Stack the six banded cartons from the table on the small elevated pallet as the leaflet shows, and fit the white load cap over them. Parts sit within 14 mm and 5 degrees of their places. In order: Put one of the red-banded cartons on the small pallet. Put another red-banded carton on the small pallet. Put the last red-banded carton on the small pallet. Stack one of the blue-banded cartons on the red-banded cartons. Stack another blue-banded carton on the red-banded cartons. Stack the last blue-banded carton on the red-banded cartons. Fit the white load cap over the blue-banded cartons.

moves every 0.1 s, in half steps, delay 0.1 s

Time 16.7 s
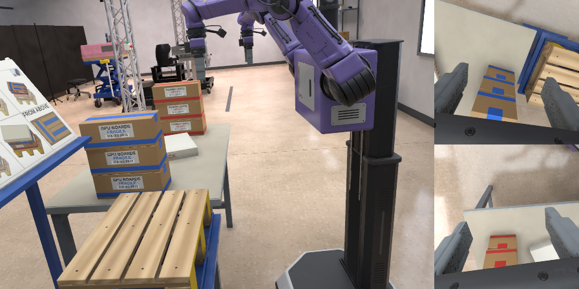C518 R539545714500600500503500400094e552485631 L483538549500600500503500400094e550485498

hold
L497498493
L483488467505506496500
L461476421512514493500e482502455
L436466362522524488500e472506422
L421466300530534487500e465514393
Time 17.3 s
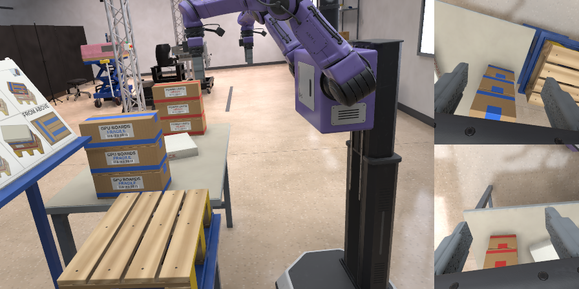C518 R539546714500600500503500400094e552485631 L480536542502600503499503400094e548485492

L421478249538542487500e461526371
L433498221542544491500e465538360
L455518219541544496500e472546364
L478534246537538498500e481548380
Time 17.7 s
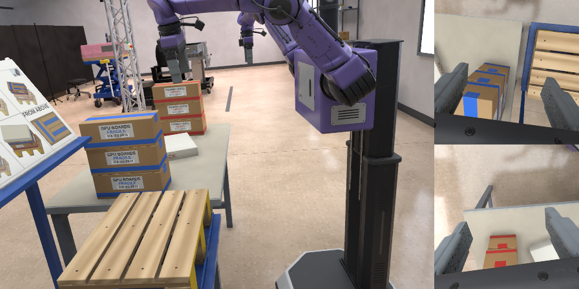C518 R538545714500600500503500400094e552485631 L467533504512597522478524405094e542490471

L495536298529530503500e490540407
R502500501 L503530368518520502500
L505516431
hold
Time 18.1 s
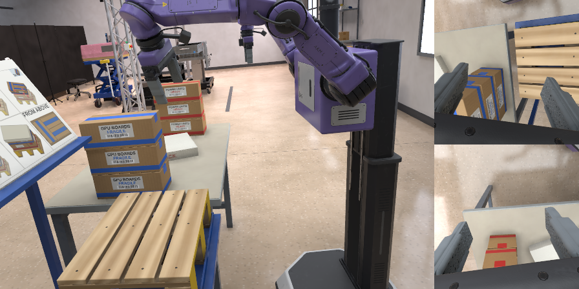C518 R539545713500600500503500400094e552485631 L466538473516592536463539415094e541496458

L502500494500500500500
L500500500500500500500
hold
hold
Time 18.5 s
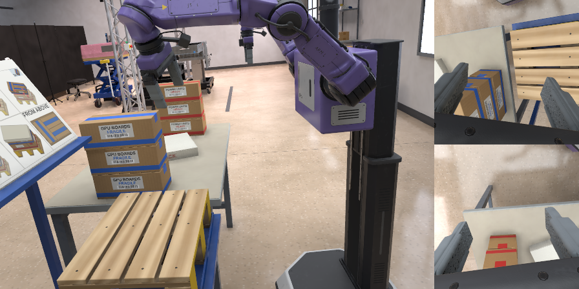C518 R539545714500600500503500400094e552485631 L466538471516592536463539416094e541496458

R497500498
R489502495
R473506490499502502500
R456510480498504503500e501496491
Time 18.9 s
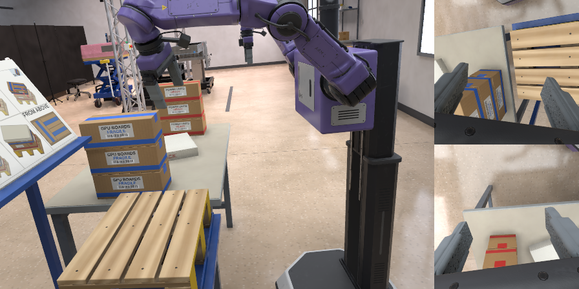C518 R538546713500600500503500400094e551485630 L466538471516592536462539416094e541496458

R433514468497506505500e503494488
R413518454497506505500e504492483
R394520439496506507500e500490478
R376520423494506508500e500490474
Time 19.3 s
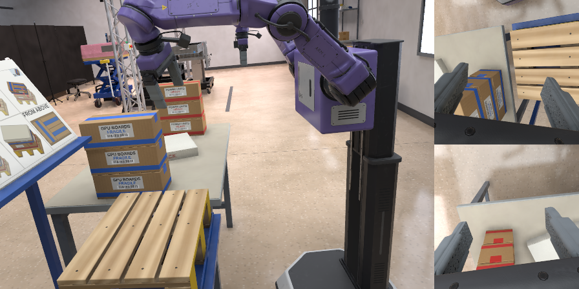C518 R527548708498600499500499400094e551484628 L466538471516592536462539416094e541496458

R361520401496508509500e502488468
R350518379495508511500e503488463
R342516355494510508500e503486459
R339510329493508510500e504486457
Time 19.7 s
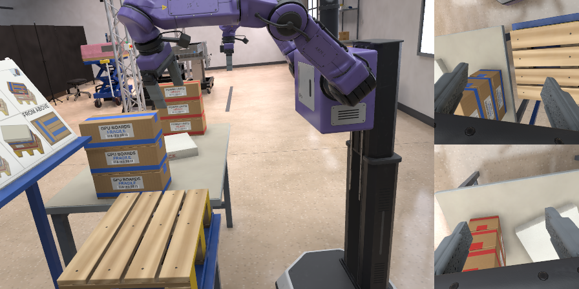C518 R505551693493600496496496400094e551482622 L466538471516592536462539416094e541496458

R343508303493508510500e508484452
R349504278493508510500e510484449
R363500254493506510500e512486446
R382496233493506510500e513486444
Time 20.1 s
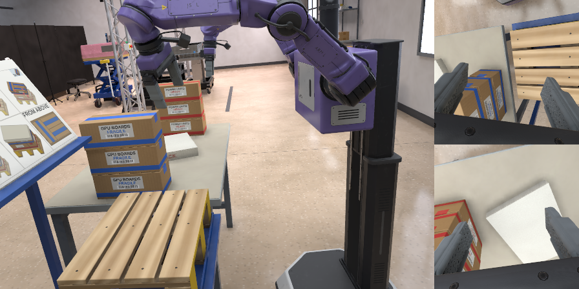C518 R480553662488599494491493401094e552480614 L466538471516592536462539416094e541496458

R407498216492506509500e516488443
R434502207491506506500e514490447
R462510209491506503500e508496455
R486514216490506501500e500500467
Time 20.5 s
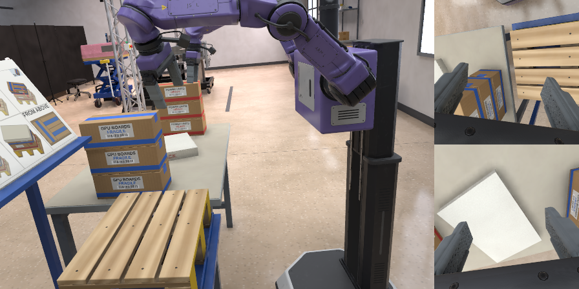C518 R465553618484598492488490401094e554479605 L466538471516592536462539416094e541496458

R508514230488508497500e493504478
R526510246487510494500e485508490
R537500266484512495500e479512498
R547488284482514495500e477512506
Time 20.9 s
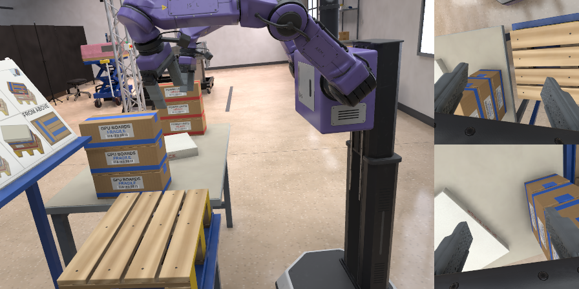C518 R466556576486598488483485402094e552480601 L466538471516592536462539416094e541496458

R553476303481516497500e476512511
R556464321479516496500e476512511
R557454341478516497500e479512510
R556448360477516499500e481512511
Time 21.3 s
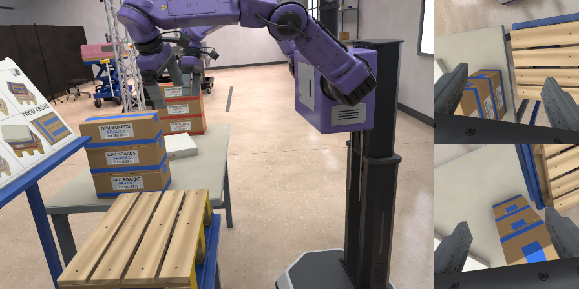C518 R474552544487597480475477406094e548482602 L466538471516592536462539416094e541496458

R553444379477514499500e485510512
R547446399479514498500e486508510
R541450419481512500500e487506508
R535458437484510499500e490506508
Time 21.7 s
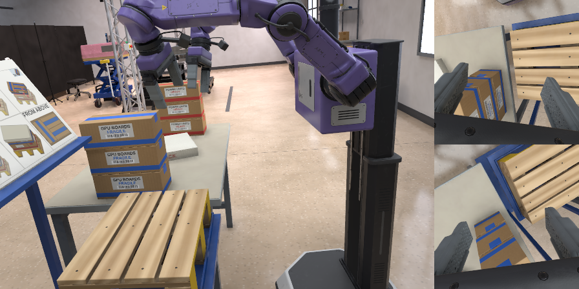C518 R482544525485594470467467412094e546483603 L466538471516592536462539416094e541496458

R525466454487508498500e493504507
R517476471e495504504
hold
hold
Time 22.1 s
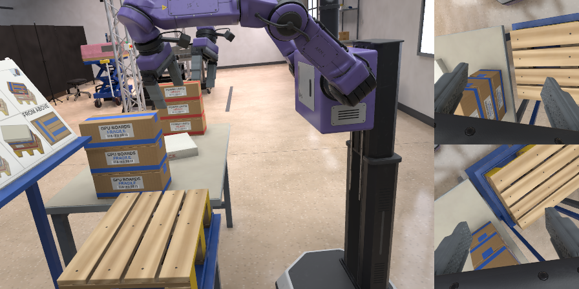C518 R486539518484592465463462415094e545483604 L466538471516592536462539416094e541496458

hold
hold
B499500499
B492500491
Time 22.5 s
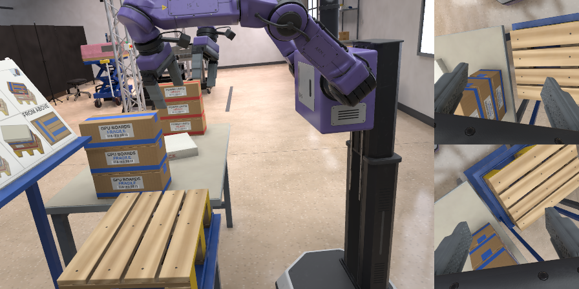C518 R486538517484592465463461416094e545483604 L466538471516592536462539416094e541496458

B479500475
L505496503 B464501456
R513494506 L512492508 B453503442
R513492509 L511490509 B447503436
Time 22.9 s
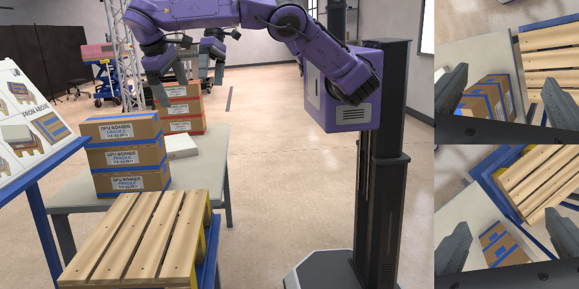C518 R496539530481592467454462420094e566484610 L471539487520592534453540421094e544496466

B449503441
B458502452
L493506493 B473501468
R489506495 L490508493 B489500487
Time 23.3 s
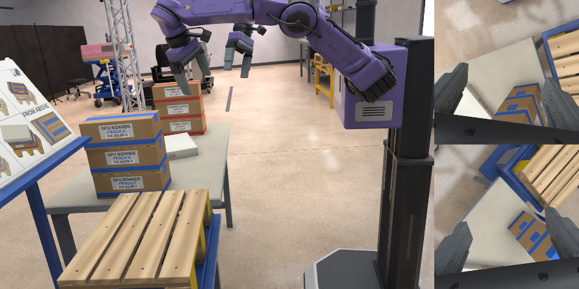C518 R516538546475592470443461428094e593483615 L484537507524592530442539428094e551496475

R489506495 L491508496 B503500494
L492506497 B512500491
B520500482
R498500503 B527500474
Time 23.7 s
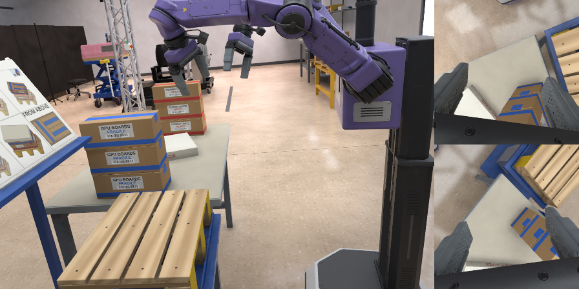C518 R511538549475592471441461429094e592483616 L478538511525592530440539430094e546496478

R498500506 L498498506 B535499466
B542499459
B548498454
B554498450
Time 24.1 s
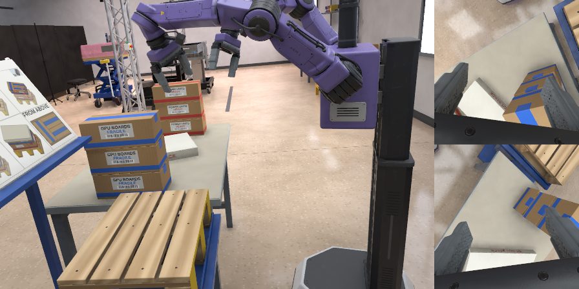C518 R496538568472592474433461436094e584483626 L460538534528592527433539437094e523496493

L499502504 B559497445
B564497441
B568496437
R501500506 B571496435
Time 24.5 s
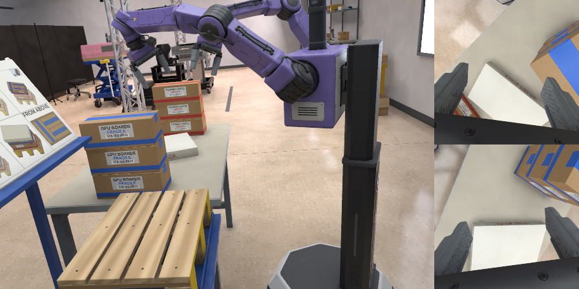C518 R478538600468592479423461449094e574483641 L436538572533592522423539449094e492496521

L499500504 B572496433
B573495432
B574495430
B574495432
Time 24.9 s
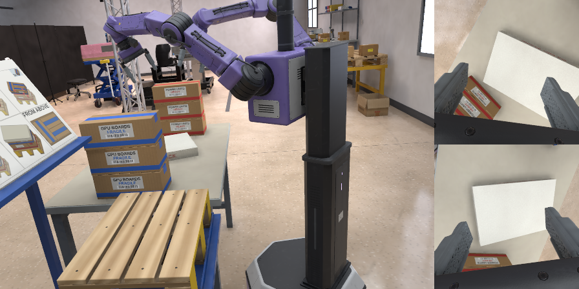C518 R464538640464592486415461465094e567483662 L417538622537592515415539466094e461496561

B573495435
B570496436
B567496439
B563496442
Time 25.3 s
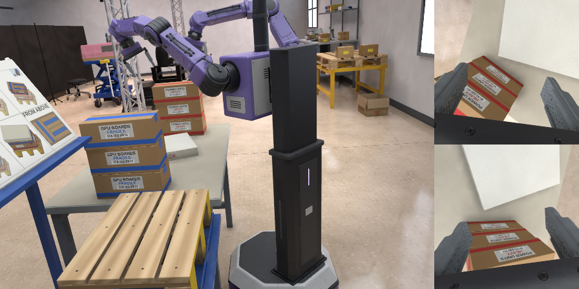C518 R458539681462592492410461482094e563483682 L408539672539592507410539483094e440496603

B559496446
B553497452
B547498458
R501498496 L501498496 B541498464
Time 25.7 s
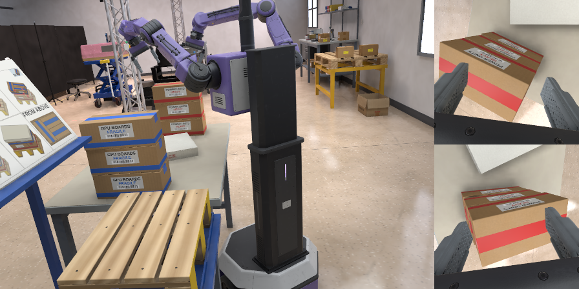C518 R459539713461592498408461496094e563483698 L408539711539592501408539496094e430496638

B534498469
R501498496 B527499476
L501498496 B519499484
R499498494 L498498492 B511499491
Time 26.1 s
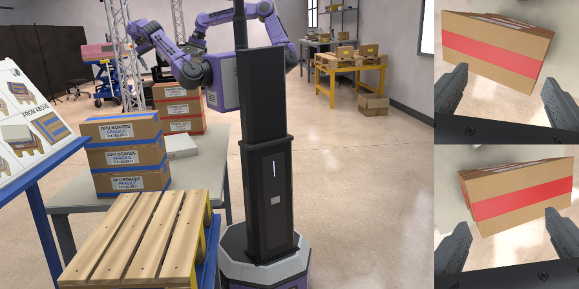C518 R461539730461592501408461503094e563483707 L411539731539592498408539503094e426496657

hold
hold
hold
L502498501
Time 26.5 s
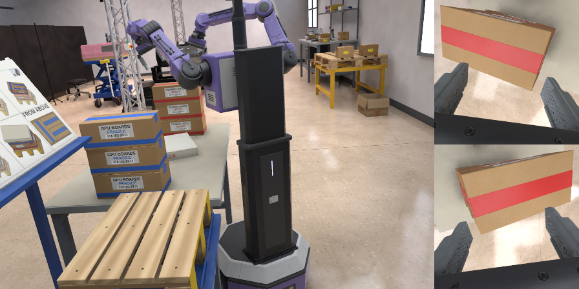C518 R460538730461592501408461503094e563483708 L410538731539592499408539504094e426496658

hold
hold
hold
hold
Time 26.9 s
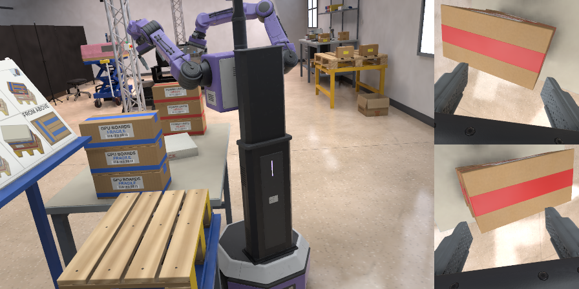C518 R461538730461592501408461503094e563483707 L410538732539592498408539504094e426496658

hold
hold
hold
R499514504 L499514504 B500500500
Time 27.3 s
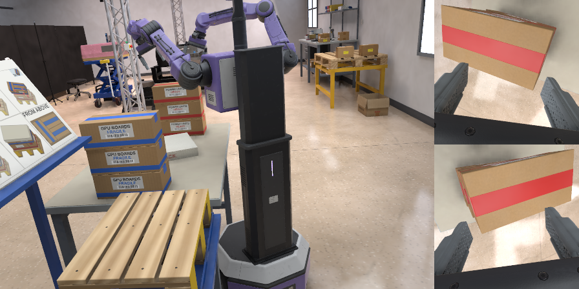C518 R461538730461592501408461503094e563483707 L411538732539592498408539504094e426496658

R498530506 L498530506
R498558506 L498558506
R498576503 L497578505
R499576502 L498580503
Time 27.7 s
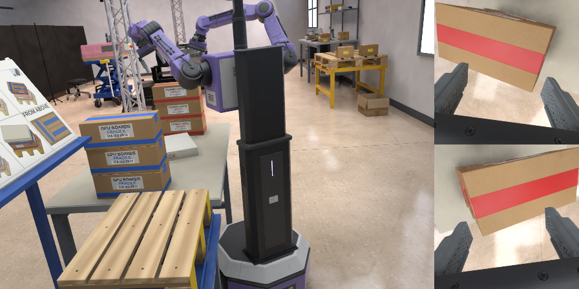C518 R461545731461592501408461503094e562484709 L410545733539592498408539504094e425497658

R500562500 L499564502
R500538500 L500538500
hold
hold
